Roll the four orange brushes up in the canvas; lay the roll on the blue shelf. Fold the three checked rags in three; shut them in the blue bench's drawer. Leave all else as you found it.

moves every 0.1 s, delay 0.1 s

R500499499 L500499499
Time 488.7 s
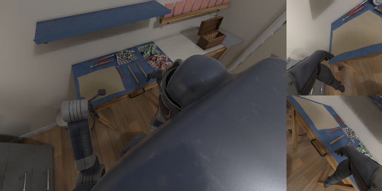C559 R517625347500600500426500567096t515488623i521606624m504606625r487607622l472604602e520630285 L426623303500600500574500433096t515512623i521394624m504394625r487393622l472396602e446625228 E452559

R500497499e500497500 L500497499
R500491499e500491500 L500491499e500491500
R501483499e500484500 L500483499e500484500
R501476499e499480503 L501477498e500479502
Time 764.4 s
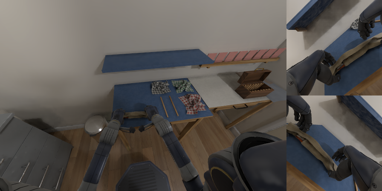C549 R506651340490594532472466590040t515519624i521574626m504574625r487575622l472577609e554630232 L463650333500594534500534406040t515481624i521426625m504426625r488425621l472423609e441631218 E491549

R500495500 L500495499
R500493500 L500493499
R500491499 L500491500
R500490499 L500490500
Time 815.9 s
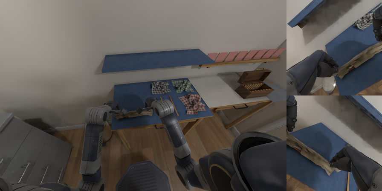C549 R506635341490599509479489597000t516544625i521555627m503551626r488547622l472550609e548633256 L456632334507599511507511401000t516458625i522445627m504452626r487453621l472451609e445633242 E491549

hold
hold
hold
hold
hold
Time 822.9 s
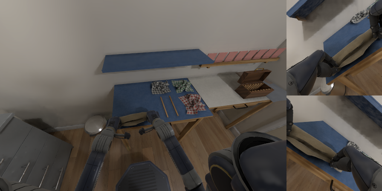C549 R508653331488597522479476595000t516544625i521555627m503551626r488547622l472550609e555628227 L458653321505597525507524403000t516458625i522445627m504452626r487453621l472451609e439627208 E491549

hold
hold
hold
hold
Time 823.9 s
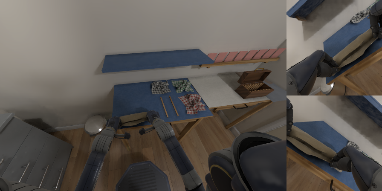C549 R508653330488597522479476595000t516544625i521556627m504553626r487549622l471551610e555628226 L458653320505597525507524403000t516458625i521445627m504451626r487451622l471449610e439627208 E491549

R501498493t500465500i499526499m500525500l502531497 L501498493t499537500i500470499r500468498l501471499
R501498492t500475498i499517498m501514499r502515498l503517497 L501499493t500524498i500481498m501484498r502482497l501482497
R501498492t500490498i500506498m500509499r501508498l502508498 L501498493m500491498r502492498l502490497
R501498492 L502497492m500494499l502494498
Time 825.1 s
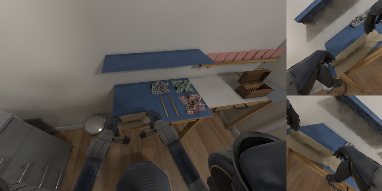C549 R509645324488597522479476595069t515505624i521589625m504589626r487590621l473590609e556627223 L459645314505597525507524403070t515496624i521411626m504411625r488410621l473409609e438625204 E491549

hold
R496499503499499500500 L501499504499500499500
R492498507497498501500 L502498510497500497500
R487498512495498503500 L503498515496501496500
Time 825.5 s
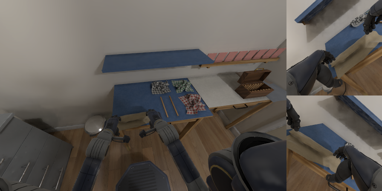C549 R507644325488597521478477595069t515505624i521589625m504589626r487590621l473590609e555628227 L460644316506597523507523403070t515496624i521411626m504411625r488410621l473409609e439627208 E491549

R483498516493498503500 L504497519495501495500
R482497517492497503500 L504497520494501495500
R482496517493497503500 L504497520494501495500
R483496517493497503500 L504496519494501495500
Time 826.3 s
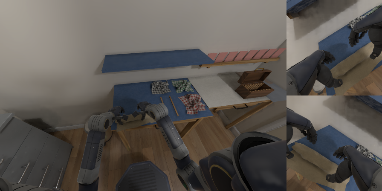C549 R493642337479598500472494596069t515505624i521589625m504589626r487590621l473590609e549633255 L464642330520598508506507400070t515496624i521411626m504411625r488410621l473409609e444633233 E491549

hold
hold
hold
R501501500 L500501500
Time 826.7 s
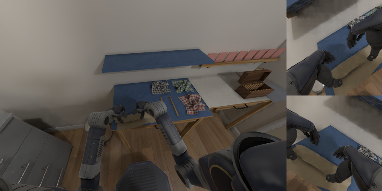C549 R492642339478598498472495596069t515505624i521589625m504589626r487590621l473590609e548633258 L464642332521597507506505400070t515496624i521411626m504411625r488410621l473409609e444633236 E491549

R500503500 L500503500
R500506500500501500500 L500506501499499500500
R500508500500502499500 L500508502
R500509500 L500508503
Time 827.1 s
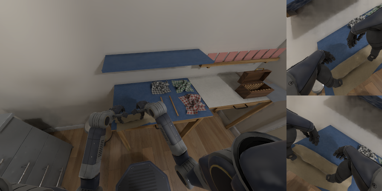C549 R492644339478598498473495596069t515505624i521589625m504589626r487590621l473590609e549633257 L464644332521598506507505400070t515496624i521411626m504411625r488410621l473409609e444633236 E491549

R500509500500501499500 L500509502
R500510500 L500509502500499501500
R500510500499501500500 L500510502499499501500
R500509500 L500509502
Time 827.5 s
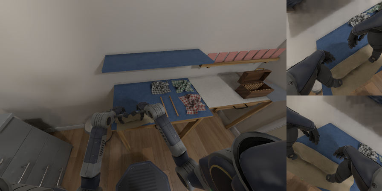C549 R492648339479598498474496596069t515505624i521589625m504589626r487590621l473590609e549633256 L464648333521598506507504400070t515496624i521411626m504411625r488410621l473409609e444633235 E491549

R500509500500501500500 L499509501
R500509500 L499510499
R500509499 L500509499
R500507499 L500506499
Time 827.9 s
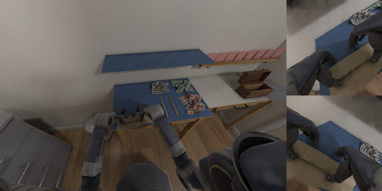C549 R492653340479598498475497597069t515505624i521589625m504589626r487590621l473590609e549633254 L463653334521598505507503400070t515496624i521411626m504411625r488410621l473409609e444633234 E491549

R501504499 L500504499
hold
hold
hold
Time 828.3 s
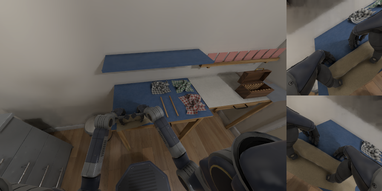C549 R492655340479598498475497597069t515505624i521589625m504589626r487590621l473590609e549633253 L463654334521598505507503400070t515496624i521411626m504411625r488410621l473409609e444633233 E491549

hold
Rt500510500i500491500m500492500r500491500l500493500 Lt500490500i500508500m500508500r500509500l500509501
Rt500514500i500487500m500488500r500488500l500489500 Lt500487500i500511500m500512500r500513500l500512501
Rt500513500i500488500m500488500r500488500l500489500 Lt500487500i500511500m500512500r500512500l500511500
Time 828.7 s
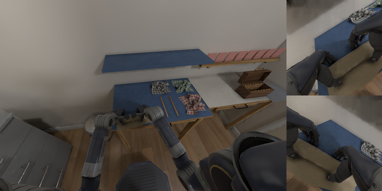C549 R492654340479598498475496597060t515510624i521584625m504585626r487585621l473585610e549633253 L463654334521598505507503400060t515491624i521415626m504415625r488415621l473415610e444633233 E491549

Rt500511500i500488500m500488500r500488500l500490500 Lt500489500i500512500m500512500r500512500l500509499
Rt500509500i500488500m500487500r500488500l500489500 Lt500491500i500512500m500512500r500512500l500510500
Rt500509500i500495500m500494500r500495500l500495500 Lt500491500i500506500m500507500r500506500l500504500
Rt500503500i500495500m500494500r500495500l500496500 Lt500498500i500506500m500505500r500505500l500505500
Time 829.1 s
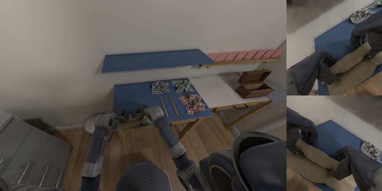C549 R492654340479598498475496597029t515525625i521568625m504569626r487569622l473570609e549633253 L463654334521598505507504400030t515476624i521431626m504432625r488432621l473429609e444633233 E491549

Rt500503500l500498500 Lt500497500m500503500
Rt500502499m500498499r500493500l500493500 Lt500499500i500502500m500501500r500505500l500506500
Rt500504499i500497499m500498499r500493500l500493500 Lt500496499i500503499m500501500r500505500l500506500
Lt500496499m500501500r500505500l500505500
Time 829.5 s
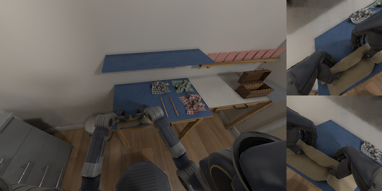C549 R492654340479598498475497597024t515527624i521566626m504566625r487563622l472564609e549633253 L463654334521598505507504400026t515474624i521433626m504434625r488437621l472435609e444633233 E491549

Ll500503500
Rm500499500
hold
hold
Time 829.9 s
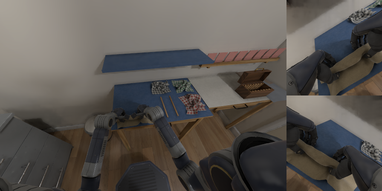C549 R492654340479598498475497597023t515527624i521565625m504565625r487561622l472562609e549633253 L463654334521598505508504400023t515473624i521434625m504435625r488439622l472437609e444633233 E491549

hold
hold
hold
hold
hold
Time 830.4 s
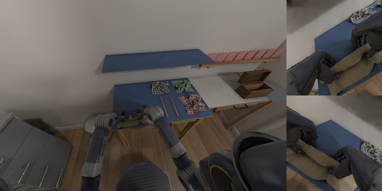C549 R492654340479598498475497597023t515527624i521565625m504564625r487561622l472562609e549633253 L463654334521598505507504400023t515473624i521434625m504435625r488439622l472438609e444633233 E491549

hold
hold
hold
hold
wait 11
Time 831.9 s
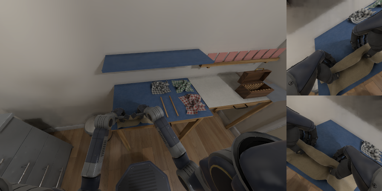C549 R492654340479598498475497597023t515527624i521565625m504564625r487561622l472562609e549633253 L463654334521598505507504400023t515473624i521434625m504435625r488439622l472438609e444633233 E491549

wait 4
R500499499 L501499499
R500498499 L501498499
R500496500 L500496500
R500495500 L500495500t500498500
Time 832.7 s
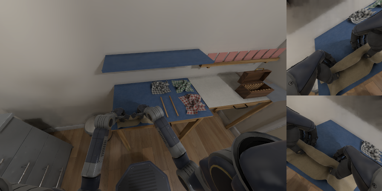C549 R492654340479598498475497597022t515528624i521565625m504564625r487561622l472562609e549633253 L464654334520598505507503400023t515472624i521434625m504435625r488439621l472438609e444633233 E491549

R500494499t500502500i500499500 L500494499
R500493499 L500493499i500502500m500501500l500501500
R500491499i500499500l500499500 L500491499t500498500r500501500
R500490499t500502500i500498500m500499500r500499500 L500491499l500501500
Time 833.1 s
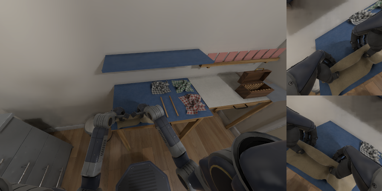C549 R492651340479598498475497597020t515529624i521564625m504564625r487560622l472562609e549633255 L463651334521598505507504400019t515471624i521437625m504436625r488440621l472438609e444633235 E491549

R500490499 L500491499t500498500i500502500m500501500r500502500l500501500
R500491499m500499500r500499500l500499500 L500491499m500502500l500501500
R500495499t500502499m500499500r500498500 L500494499t500499500l500502500
Ri500497499m500499500l500499500 Lt500498500i500501500r500501500
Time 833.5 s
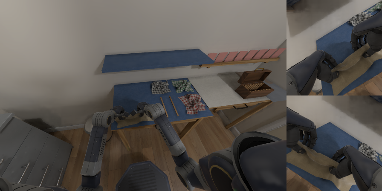C549 R492648340479598498475497597019t515530624i521564625m504563625r487559622l472561609e549633256 L463647334521598505508504400016t516469624i521438625m504437625r488442621l472439609e444633236 E491549

Li500501500m500501500r500502500
Li500502500m500501500l500501500
Rt500503500 Lt500499500m500502500l500501500
Lr500501500l500502500
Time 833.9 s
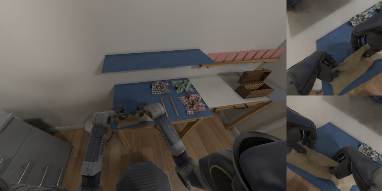C549 R492648340479598498475497597019t515529624i521563625m504563625r487558622l472560609e549633256 L463647334521598505507504400013t516467624i521440625m504439625r488443621l472441609e444633236 E491549

Lr500501500
Lr500502500
Rm500499500
Lt499500500
Rl500499500
Lt500501500l501501500
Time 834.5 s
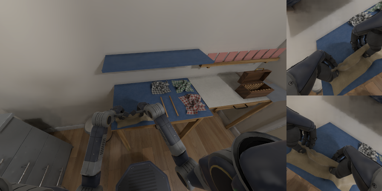C549 R492648340479598498475497597018t515529624i521563625m504562625r487558622l472560609e549633256 L463647334521598505507504400012t515467624i521440625m504440625r488446621l472443609e444633236 E491549

hold
hold
Lt500503501i500497501m500498501r499496501l499497501
Lt500512501i500487501m500488501r499487502l498488502
Lt500520500i500480500m500478500r500475501l499474501
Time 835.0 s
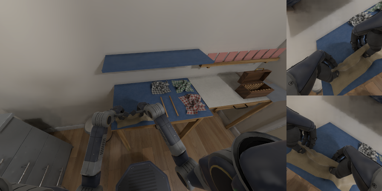C549 R492648340479598498475497597018t515529624i521563625m504562625r487558622l472559609e549633256 L463647334521598505507504400021t515472625i521436626m504436626r487440623l472439611e444633236 E491549

Lt500520500i500481500m500483500r500474499l501478500
Li500486499m500487499l501484498
Ll501492498
hold
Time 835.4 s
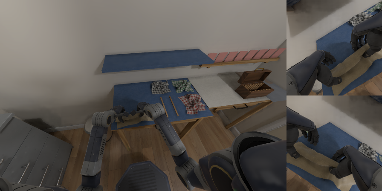C549 R492648340479598498475497597018t515529624i521563625m504562625r487558622l472559609e549633256 L463647334521598505507504400060t515491625i521415625m504416625r487415622l472415610e444633236 E491549

hold
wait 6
L501498500
L501496500
R500498499 L500496499
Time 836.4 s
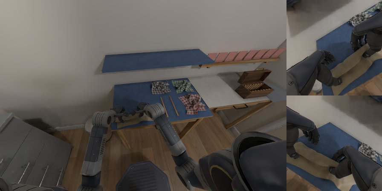C549 R492648340479598498475497597018t515529624i521563625m504562625r487558622l472559609e549633256 L464647334521598505508503400062t515492625i521415625m504415625r487415622l472413609e445633237 E491549

R500497499 L500498499
R500496499
R500495499
R500495499 L502500500501500499500
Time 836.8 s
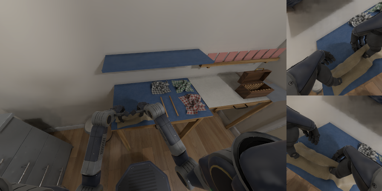C549 R492647340479598498475497597018t515529624i521563625m504562625r487558622l472559609e548633257 L464646334521598505507503400062t515492625i521415625m504415625r487415622l472413609e445633237 E491549

R500496500 L503501500502500497500
R500496500 L503501500502500497500
R501496499 L503501500501500497500
L504502500501500497500
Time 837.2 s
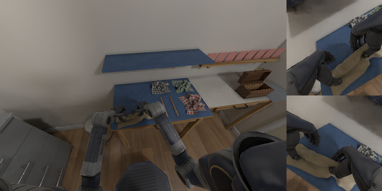C549 R492645340479598498475496597018t515530624i521563625m504562625r487558622l472559609e548633258 L465647335524597507508505400062t515492625i521415625m504415625r487415622l472413609e444633235 E491549

R500499499 L503502500502500497500
R500499499 L502503499
L501505499501500499500
L502507499
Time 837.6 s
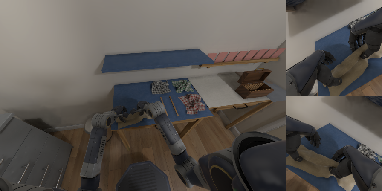C549 R492644340479598498475497597018t515530624i521563625m504562625r487558622l472559609e548633258 L466648335527596509508507401062t515492625i521415625m504415625r487415622l472413609e444633233 E491549

L501508499
L500508499
L500508500
L500506500
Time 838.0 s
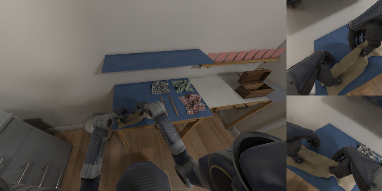C549 R492644340479598498475497597018t515530624i521563625m504562625r487558622l472559609e548633258 L466652335528596509508507401062t515492625i521415625m504415625r487415622l472413609e444633232 E491549

L500504499
hold
hold
L501500499i500502500m500501500r500501500
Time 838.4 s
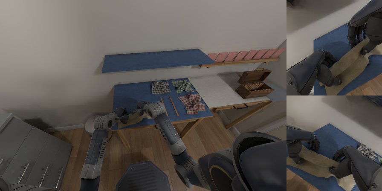C549 R492645340479598498475497597018t515530624i521563625m504562625r487558622l472559609e548633258 L466654335528596509508507401062t515492625i521415625m504415625r487415622l472413609e444633231 E491549

Lt500491499i500510500m500509500r500509500l500509500
L500501499t500489499i500513500m500512500r500512500l500512500
Lt500489500i500512500m500512500r500512500l500511500
Lt500490500i500512500m500512500r500512500l500511500
Lt500491500i500511500m500512500r500512500l500512500
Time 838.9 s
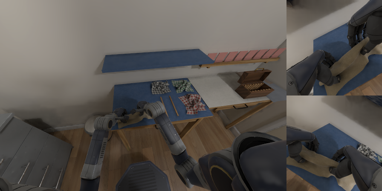C549 R492645340479598498475497597018t515530624i521563625m504562625r487558622l472559609e548633258 L466654335528596509508507401037t515481624i521428625m504428625r487427622l472425609e444633231 E491549

Lt500490500i500510500m500507500r500505500l500510500
Lt500490500i500505500m500505500r500506500
Lt500498500i500502500r500508500l501506500
Lt500496499i499505499m500504500r500510500l501506500
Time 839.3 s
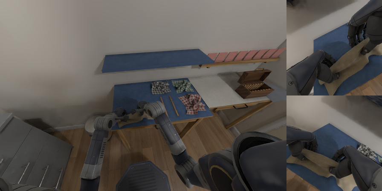C549 R492645340479598498475497597018t515529624i521563625m504562625r487558622l472559609e548633258 L466654335528596509508507401020t515473625i521437626m504437625r487435622l472437609e444633231 E491549

Lt500495498i499506499m500504499r501509499l500506500
hold
Li500504499
hold
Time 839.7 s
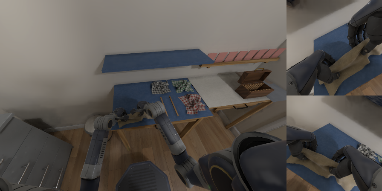C549 R492645340479598498475497597018t515529624i521563625m504562625r487558622l472559609e548633258 L466654335528596509508507401018t515473624i521439626m504441625r488444622l472443610e444633231 E491549

hold
Lm500501500
Lt500497500l500501500
hold
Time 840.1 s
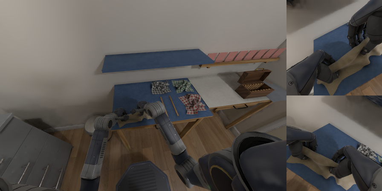C549 R492644340479598498475497597017t515530624i521562625m504562625r487558622l472559609e548633258 L466654335528596509508507401013t515470624i521441625m504442625r488445621l472444609e444633231 E491549

Rt500503499 Lt500497500m500501500r500502500
Li500503500
Lt500497499m500501500l500501500
Li500504499m500502500r500502500
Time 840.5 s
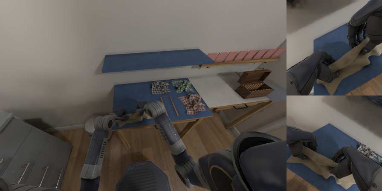C549 R492644340479598498475497597017t515530624i521563625m504562625r487558622l472559609e548633258 L466654335528596509508507401012t515469624i521441626m504443625r488446622l472445609e444633231 E491549

Lt500498500l501502500
Lt500499500i500502499m500501500
hold
Lt500499500r500501500
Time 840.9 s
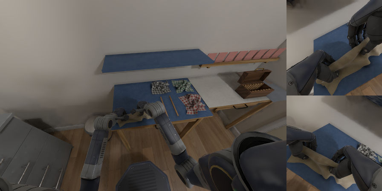C549 R492644340479598498475497597017t515530624i521563625m504562625r487558622l472559609e548633258 L466654335528596509508507401010t515468624i521442625m504444625r488448622l473447610e444633231 E491549

Li500502500
hold
Lr500501500
Lr500502500l500501500
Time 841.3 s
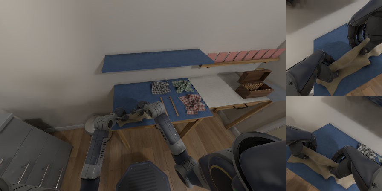C549 R492644340479598498475497597017t515530624i521563625m504562625r487558622l472559609e548633258 L466654335528596509508507401010t515469624i521442626m504444625r488448622l473447609e444633231 E491549

Lt500497500i500503499m500501500
Lt500496499i500504499
Lt500495499
L501499499i500504499m500501500
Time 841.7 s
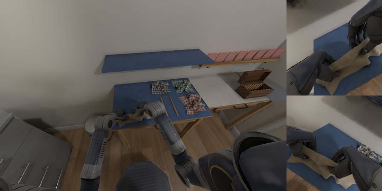C549 R492644340479598498475497597017t515530624i521563625m504562625r487558622l472559609e548633258 L466654335528596509508507401009t515468624i521442626m504445625r488449622l473448610e444633231 E491549

hold
L500498499m500501500l500501500
L500497499i499505499r500501500
L500496499t500496499m500501500
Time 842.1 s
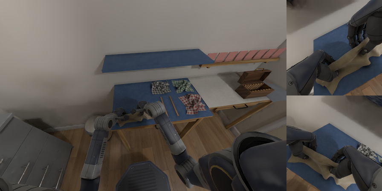C549 R492644340479598498475497597017t515530624i521562625m504562625r487559622l472559609e548633258 L466654335528596509508507401008t516467624i521443626m504446625r488450622l473448610e444633231 E491549

L500495500
L500493500r500501500
L501492499m500501500l500501500
L501492499
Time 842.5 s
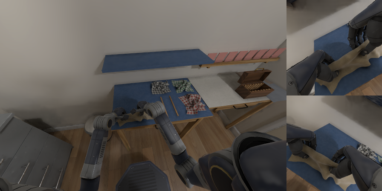C549 R492644340479598498475497597016t515530624i521561624m504562625r487559622l472559609e548633258 L466652335528596509508507401006t516467624i521443626m504447625r488451622l473449610e444633232 E491549

L501491499
L500492499t500497500
L500493499
L500493500
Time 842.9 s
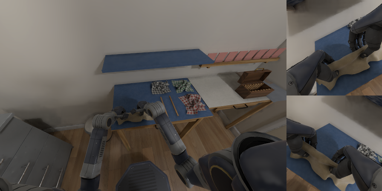C549 R492644340479598498475497597016t515531624i521561624m504562625r487558622l472559609e548633258 L466648335528596509508507401006t516466624i521444626m504448625r488451622l472450610e444633234 E491549

L500494499r500501500l500501500
Lt500498500
hold
hold
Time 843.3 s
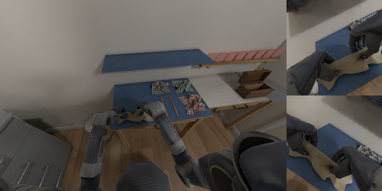C549 R492644340479598498475497597016t515531624i521561624m504562625r487558622l472559609e548633258 L466647335528596509508507401006t515466625i520444626m504448625r488452622l472450610e444633234 E491549

Lr500501500
Lm500501500
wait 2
R500498499t500503499i500499500 L500498500t500498499i501502499m500498500r499497500l499497500
R500496499501500500500 L500497500t500499499i501498499m500494500r499490501l499492500
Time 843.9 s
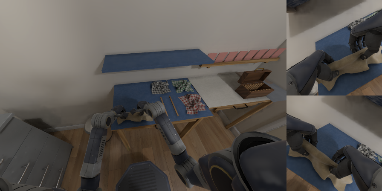C549 R492644340479598498475497597016t515531624i521561625m504562625r487558622l472559609e548633258 L466646335528596509508507401005t515467625i521444626m504448625r488453622l472450609e444633234 E491549

R500494500t500503500 L500494500t500500499i500496499m500492500r500491500l500490500
R500491500501500500500 L500490500t499500500r500490500l500490500
R500487500502500500500 L500487500501500500500t499501500i500497500l501494500
R500485500503500500500i500498500m500499500r500499500 L500485500r500496500
